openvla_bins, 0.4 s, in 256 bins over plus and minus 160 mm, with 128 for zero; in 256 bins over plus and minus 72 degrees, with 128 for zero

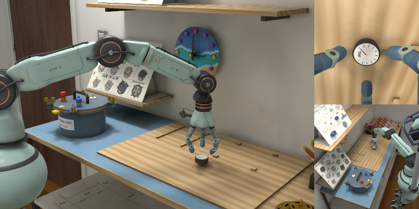R 167 161 1438, 0 96 29, 93 -11 35, 65, tips 0 -40 146, 35 20 147, -35 20 147. Base. Camera 658, 0 -96 -29

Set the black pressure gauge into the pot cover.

127 146 132 129 128 128 117 128 128 128 128 128 128 128 128 128 128 128 128
